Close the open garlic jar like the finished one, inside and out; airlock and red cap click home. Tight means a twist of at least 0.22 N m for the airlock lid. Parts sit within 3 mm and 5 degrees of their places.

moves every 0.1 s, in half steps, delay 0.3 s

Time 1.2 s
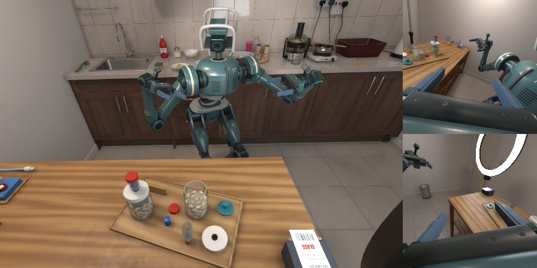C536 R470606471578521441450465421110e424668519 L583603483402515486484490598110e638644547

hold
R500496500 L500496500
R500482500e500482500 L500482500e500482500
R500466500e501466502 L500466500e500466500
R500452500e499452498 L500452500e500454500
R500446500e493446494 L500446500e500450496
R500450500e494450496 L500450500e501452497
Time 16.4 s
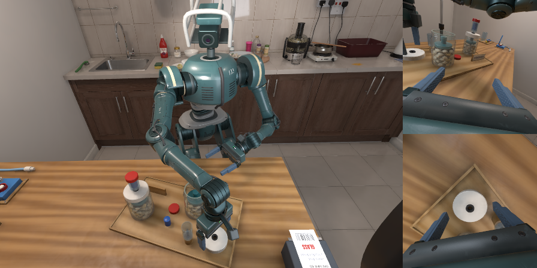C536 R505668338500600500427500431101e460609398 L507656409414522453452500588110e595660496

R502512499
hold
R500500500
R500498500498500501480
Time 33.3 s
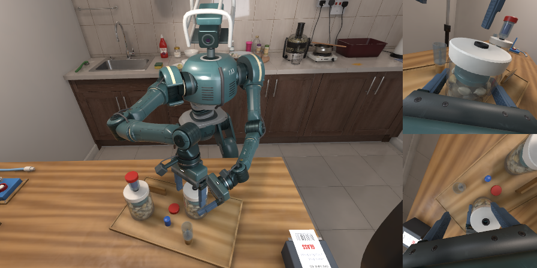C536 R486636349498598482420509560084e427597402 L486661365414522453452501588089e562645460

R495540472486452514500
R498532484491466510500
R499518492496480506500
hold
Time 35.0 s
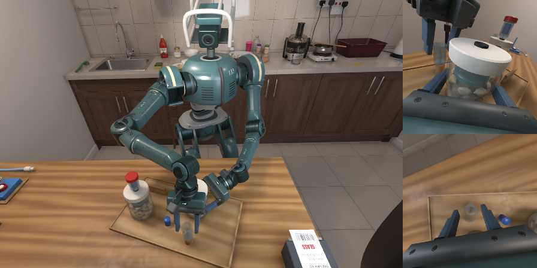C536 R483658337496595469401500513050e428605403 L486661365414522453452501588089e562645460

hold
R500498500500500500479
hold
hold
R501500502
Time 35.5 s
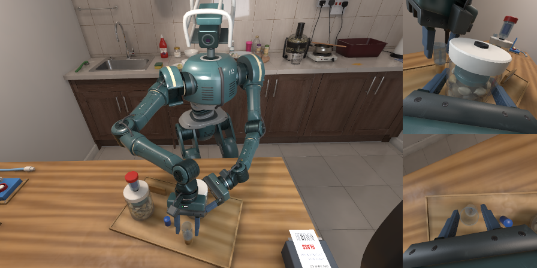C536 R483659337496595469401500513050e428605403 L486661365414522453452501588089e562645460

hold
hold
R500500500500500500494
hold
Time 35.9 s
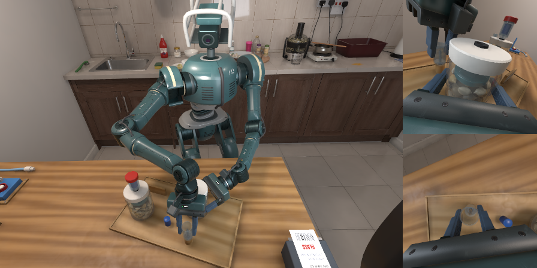C536 R483659337496595469401500513035e428605403 L486661365414522453452501588089e562645460

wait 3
R500480500
R500460500
R501440502500496500500
R502434506501492502500
R503418512500488500500
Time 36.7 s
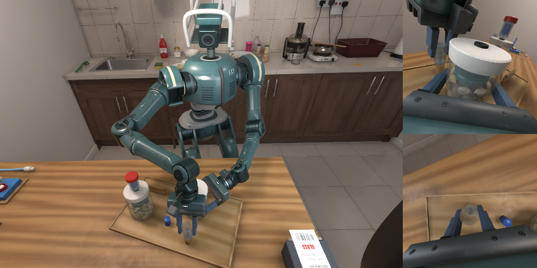C536 R483656337496595469401500513034e428604403 L486661365414522453452501588089e562645460

R505410522500484500500
R508412540500482500500
R512420556500480500500e481466506
R513436573500482500500
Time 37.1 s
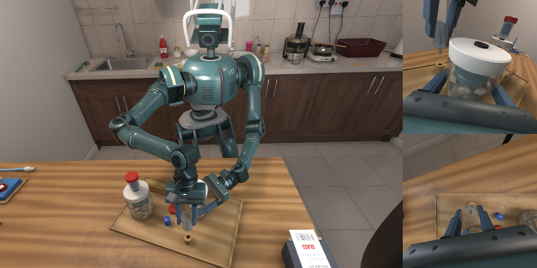C536 R484641338498595468400500507034e426598403 L486661365414522453452501588089e562645460

R515454583500482500500
R517474586502482499500
R516492580503484501500
R511510558503488501500
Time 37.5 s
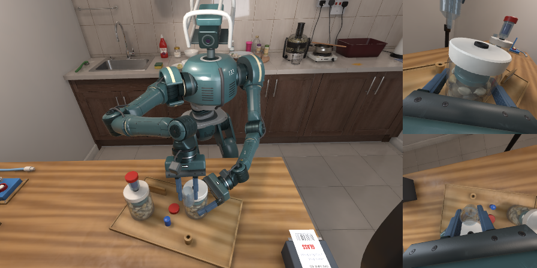C536 R486627349502595468400500495034e423593404 L486661365414522453452501588089e562646460

R508520536500492500500
R504516516
hold
hold
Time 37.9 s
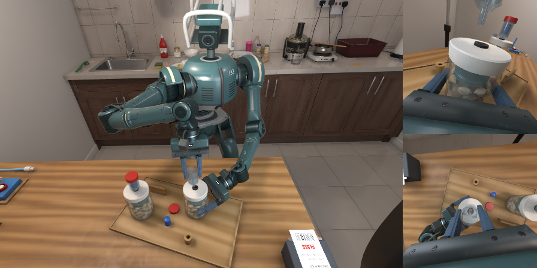C536 R489625365505595469402500483034e418593407 L486661365414522453452501588089e562646460

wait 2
R500502500
R501504497497500499500
R503506497496500500500
R501508497
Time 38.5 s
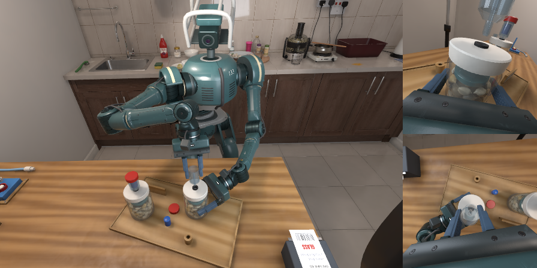C536 R490626366506595469402500482034e418594407 L486661365414522453452501588089e562646460

R502510499
R500510500
R500510500
R500510500
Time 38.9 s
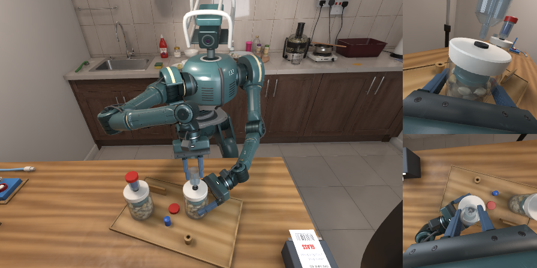C536 R490628366506594467402500482034e418594407 L486661365414522453452501588089e562646460

R500510500
R500514500
R500520500
R499524498
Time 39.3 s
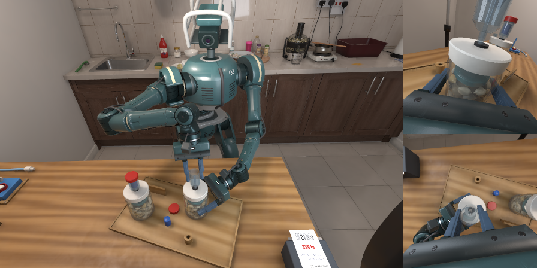C536 R490629366506594467402500482034e417595407 L486661365414522453452501588089e562645460

R499528498
R499532498
R499502498502500499500 L499502498
hold
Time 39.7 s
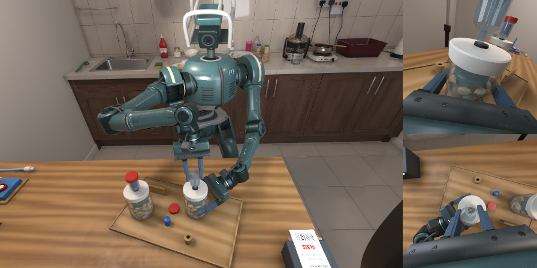C536 R490629366506594466402500482034e417595408 L486661365414522453452501588089e562645460

L502502499
hold
hold
hold
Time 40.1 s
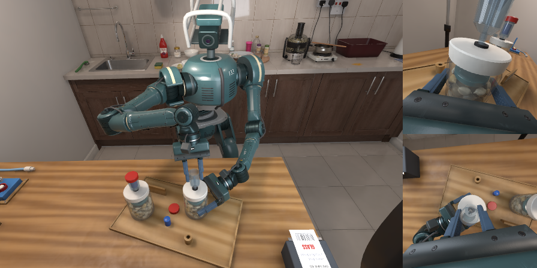C536 R490630366507594467402501482035e417595408 L486661365414521453452501588089e562645460

hold
R498498501
R499502503
R499506503
R500510500501500502500
R500512500
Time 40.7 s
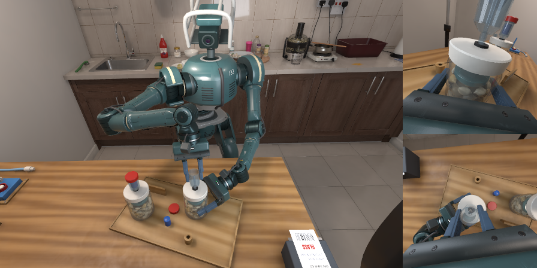C536 R490630366507594466402501482034e417595408 L486661365414522453453501588089e562645460

R500512500
R500512500
R500512500
R500512500
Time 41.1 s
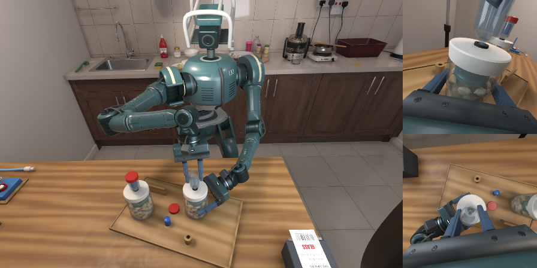C536 R490632366506594467402500482034e417596408 L486661365414522453453501588089e562645460

R500516500
R500520500
R500524500
R500528500
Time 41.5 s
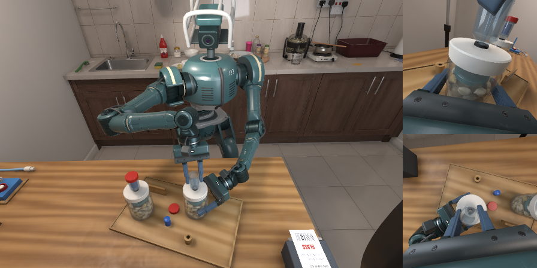C536 R490633366506594466402500482034e417596408 L486661365414522453453501588089e562645459

R500534500
R499502498502500499500 L501502497
hold
L501502497
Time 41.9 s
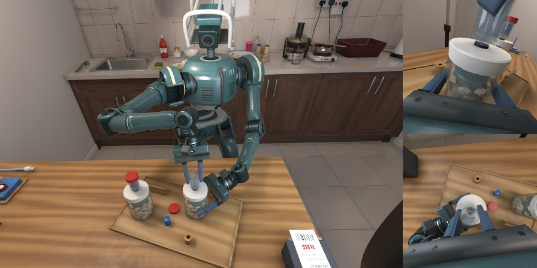C536 R490633366506593465402500482035e416597408 L486661365414522453453501588089e562645459

R501500502500498500500
hold
hold
R501500502502498499515
hold
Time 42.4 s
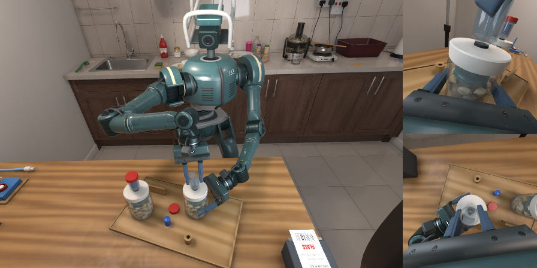C536 R490633366506594466402500482034e417597408 L486661365414522453453501588089e562645460

hold
hold
R498496501
R497478503
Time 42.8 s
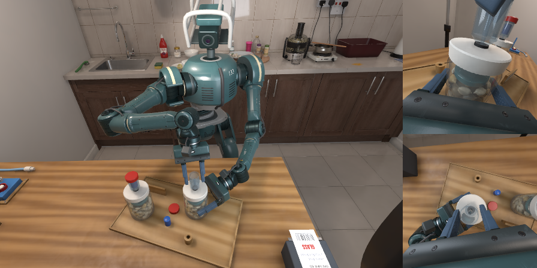C536 R490633366506594467402500482049e417597408 L486661365414521453453501588089e562645459

R496458506500504500500
R495440509501514497500
R487436505503524497500
R473450492505530496500
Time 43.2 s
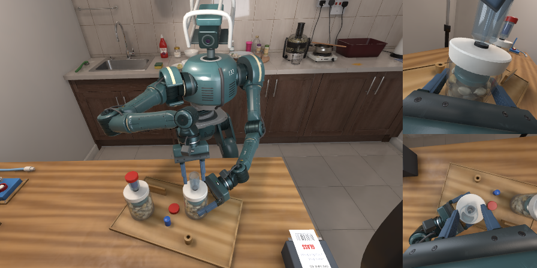C536 R490631366506594467402500482049e417596408 L486661365414521453453501588089e562645459

R456472477505536496500
R439504463507546495500
R431536455508552494489
R434566456510558494500
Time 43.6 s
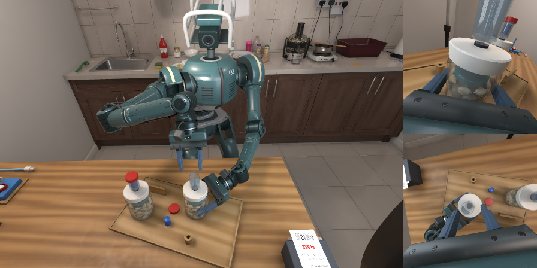C536 R486618366503595468400503500049e417592408 L486661365414521453453501588089e562645459

R443582461510560494500
R455594471511560495500
R465602478511558495500
R477600486511556495500
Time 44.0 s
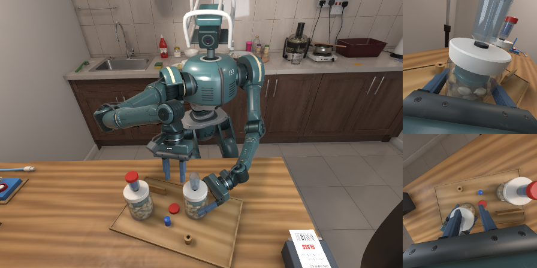C536 R472627358496597474408506538038e413595411 L486661365414521453453501588089e562645459

R484596492512552497500e509520496
R492576497510542498500e511518495
R496554500508528499500e509516496
R497528499504514498500
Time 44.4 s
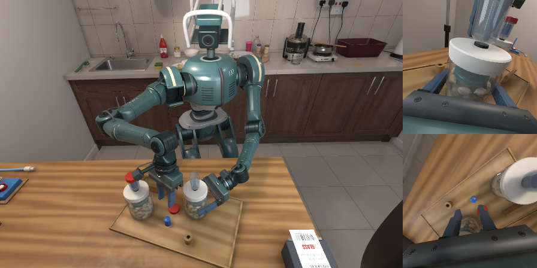C536 R465648354490598485431504573038e414601410 L486661365414521453453501588089e562645459

hold
hold
hold
hold
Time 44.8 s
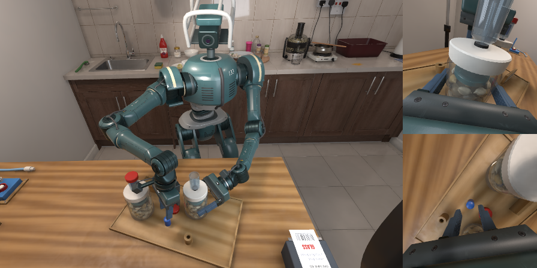C536 R464658354489599492445501584038e415603410 L486661365414521453453501588089e562645459

R499514498501500502500
R499530498502502504500
R499540498
R497538499
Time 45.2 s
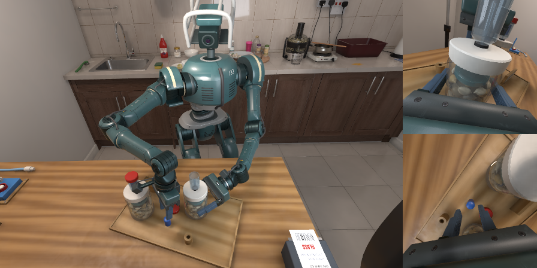C536 R464658354489599491445501584038e415604410 L486661365414521453453501588089e562645459

R497530497
R499522498
R500512500
hold
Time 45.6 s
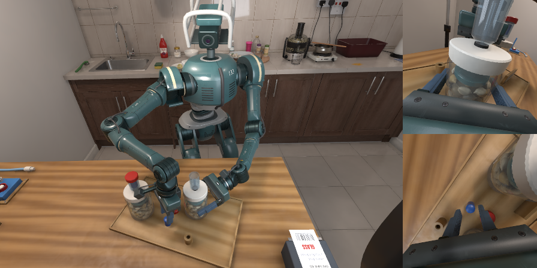C536 R463665354488599492446500584038e416606410 L486661365414521453453501588089e562645459

hold
R500500500501500502482
hold
R502500499500500500500
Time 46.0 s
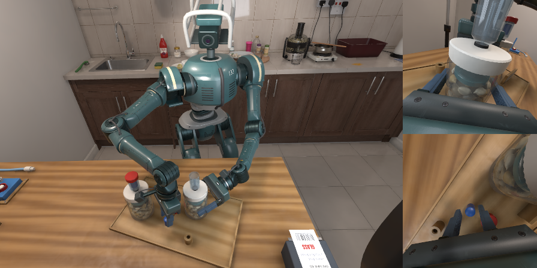C536 R463667354488599492446500584038e416607410 L486661365414521453453501588089e562645459

hold
hold
hold
R499478498500496500500
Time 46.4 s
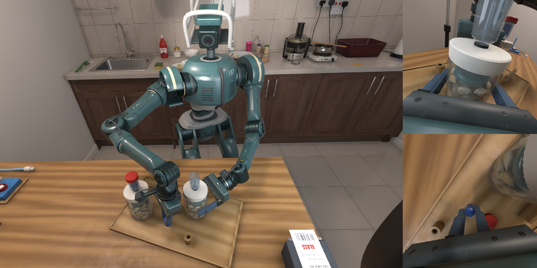C536 R463667354487599492446499584023e416607410 L486661365414521453453501588089e562645459

R501454497500490500500
R509428496500476500500
R517412493500464500500
R528402490500456500500
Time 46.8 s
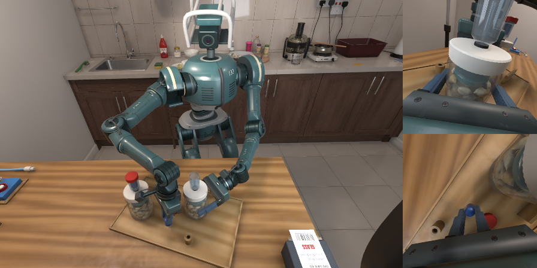C536 R463664353488599492444500583022e416605410 L486661365414521453453501588089e562645459

R539400490500454500500
R546404491501452502500
R551408498501452502500
R555408507500452500500
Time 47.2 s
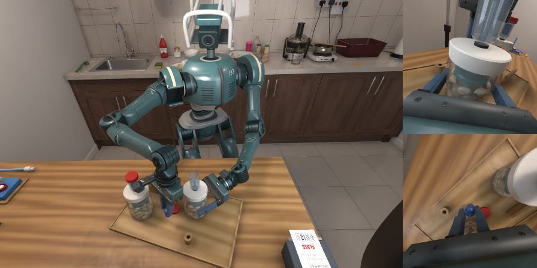C536 R468646352490599489425500566022e418599407 L486661365414521453453501588089e562645459

R555412518500454500500e529452486 Le498500501
R555418533500454500500e520440492
R551428548500454500500e509432501
R538452556500460500500e497444508
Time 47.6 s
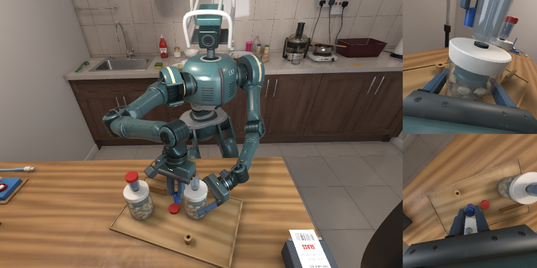C536 R479626352494599487407499536022e425591403 L486661365414521453453501588089e562645459

R525478555500468500500
R514504540502476499500
R508520525502482499500
R502520510500490500500
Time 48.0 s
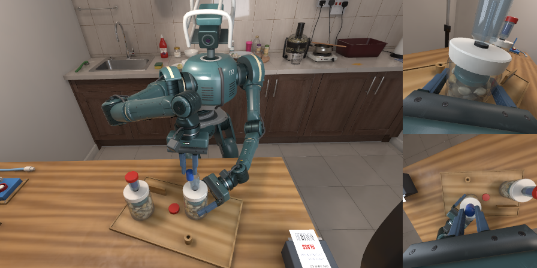C536 R487614361497599485400499509022e426582403 L486661365414521453453501588089e561645459

R499510503500496500500
R500502500
hold
hold
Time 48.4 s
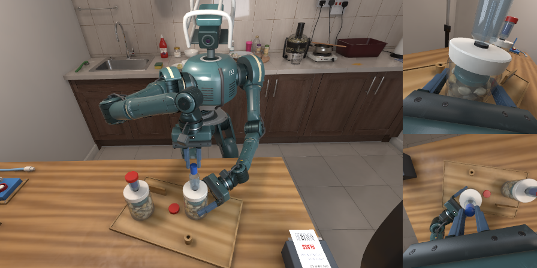C536 R490616367500599485400499495022e424582404 L486661365414521453453501588089e562645460

R500506496
R500514494
R500518496
R500520500
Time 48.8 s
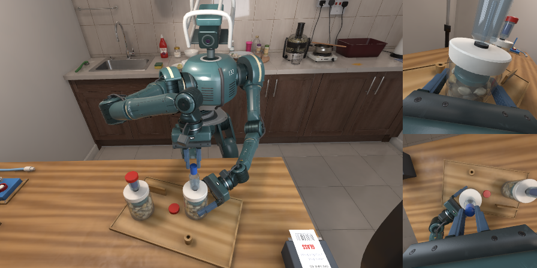C536 R490616367500599485400499495022e424583404 L486661365414522453452501588089e562645459

R500526500
R500530500
R501526497
R499520498
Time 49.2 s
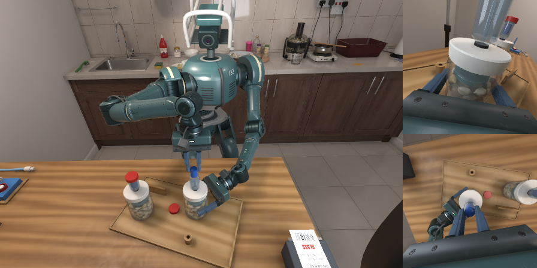C536 R490620366500599485400499495022e423584404 L486661365414522453452501588089e562645459

R500510500
hold
hold
hold
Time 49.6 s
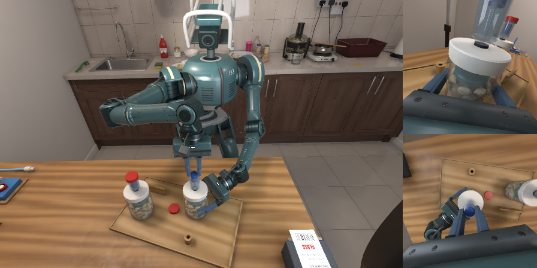C536 R490624366500599485400499495022e423586405 L486661365414522453452501588089e562645459

R500500500500500500509
hold
hold
hold
R500492500
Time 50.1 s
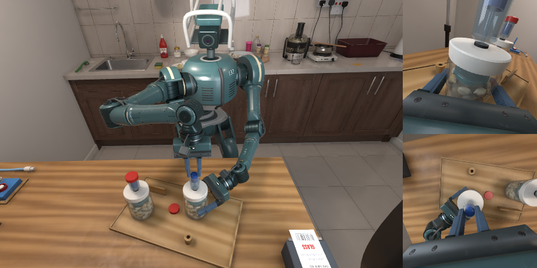C536 R490625366500599485400499495026e423586405 L486661365414522453452501588089e562645459

R499476503497500499500
R493470514495498498500
R483480533492496497500
R471500549490492496500
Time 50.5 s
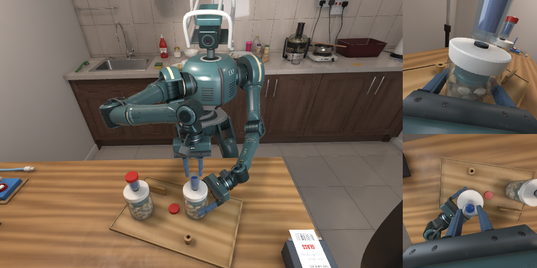C536 R490624366500599485400499495031e423585405 L486661365414522453452501588089e562645459

R456520560486490497500
R444540552483490496517
R438556533483490496500
R440570508483488496500
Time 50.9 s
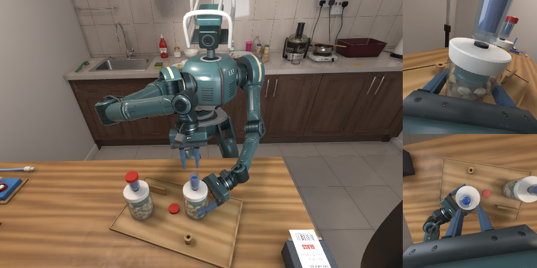C536 R485621374503598478400501491031e412586411 L486661365414521453453501588089e562645459

R449582487483488496500
R461586473481488497500
R472590464481490497500
R484590461481490497500
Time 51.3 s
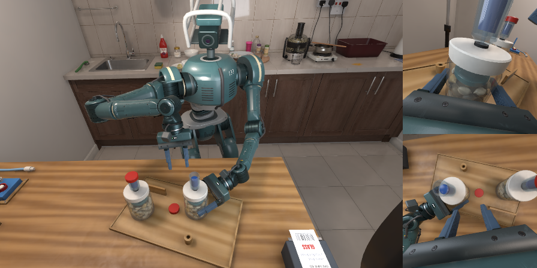C536 R474631380507594468401502484048e400591422 L486661365414521453452501588089e562645459

R491586463482490499500
R498574470484492498500
R502558478488494498500
R503536486493496499500
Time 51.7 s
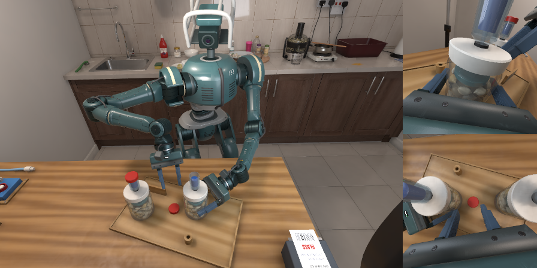C536 R468650373512589457403502475048e394595430 L486661365414522453452501588089e562645459

hold
hold
hold
R500500500
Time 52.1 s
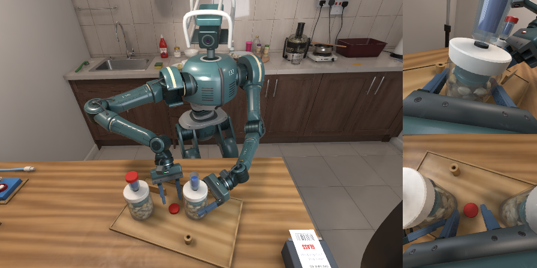C536 R468663369516585450405500470048e394597430 L486661365414521453452501588089e562645459

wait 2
R501514497
R504528494
R506538493e511504485
R503538492
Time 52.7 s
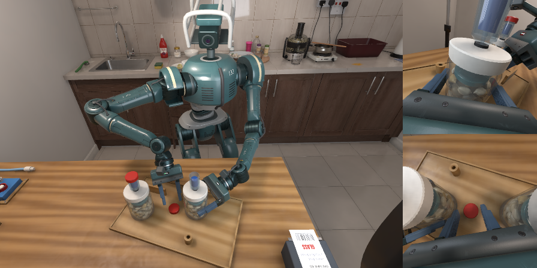C536 R468662369516585450404500470048e394597430 L486661365414521453452501588089e562645459

R503528492
R502522495
hold
R499504498
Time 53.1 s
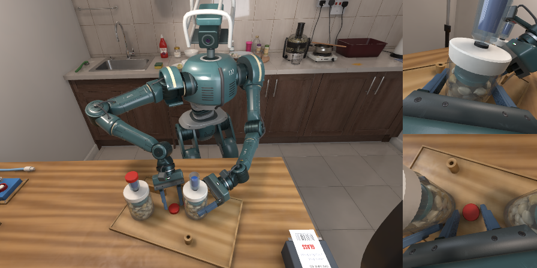C536 R468670367516585450405500470048e397599427 L486661365414521453452501588089e562645460

hold
R499500498501500502486
hold
hold
hold
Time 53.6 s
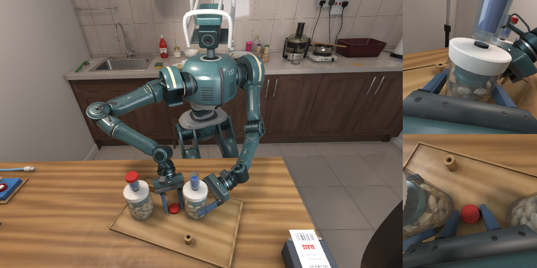C536 R469672367516585450405500470048e397599426 L486661365414521453452501588089e562645460

hold
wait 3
R497478508
R494452516
R490422522
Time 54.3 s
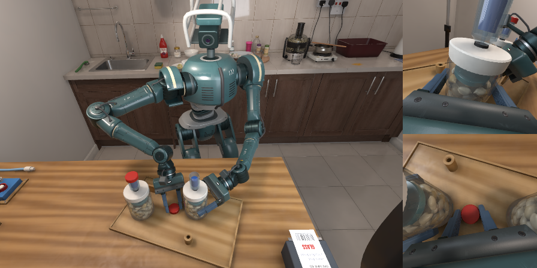C536 R468672367515585450405499470041e397599426 L486661365414521453452501588089e562645460

R490404524500498500500
R493392520
R497388514
R505388502
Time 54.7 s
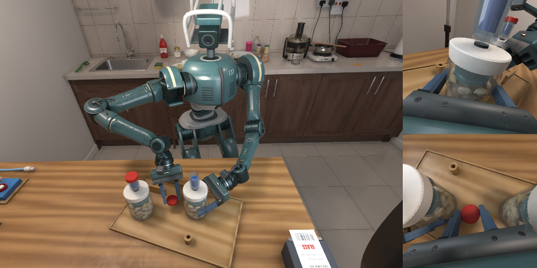C536 R467657371515585450405499470041e393595432 L486661365414521453452501588089e561645460

R513388490
R527392476 L500502500
R541400468e543480441 Le500502500
R562418466e559474428
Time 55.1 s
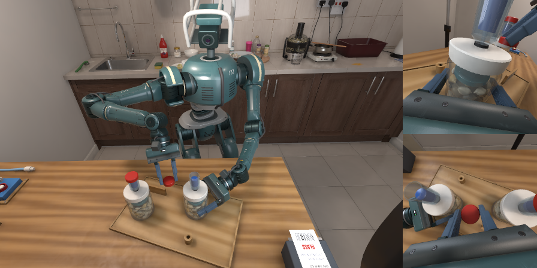C536 R467636372516585450405500470041e391593434 L486661365414521453453501588089e561645460

R574438469
R577472483
R569502499
R549528508
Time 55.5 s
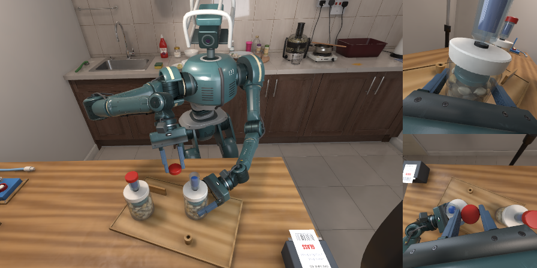C536 R479616365515585450405499470041e403588419 L486661365414521453452501588089e561645460

R525538509
R510528504
hold
hold
